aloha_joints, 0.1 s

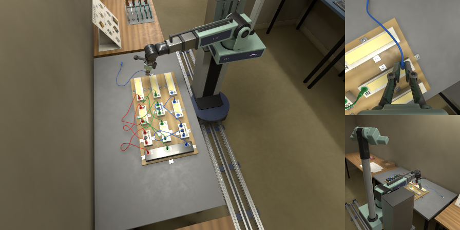R joints 80 88 68 68 -15 -82 37, 97 -623 108, -23 -16 -96, -88 45 14, 12. Torso joints 705. Base. Camera 1062 -665 1096, -50 12 -86, 22 98 0
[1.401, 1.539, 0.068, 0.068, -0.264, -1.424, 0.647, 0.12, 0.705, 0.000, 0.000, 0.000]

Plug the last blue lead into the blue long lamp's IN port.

[1.233, 1.520, 0.034, 0.034, -0.436, -1.347, 0.937, 0.00, 0.705, 0.000, 0.000, 0.000]
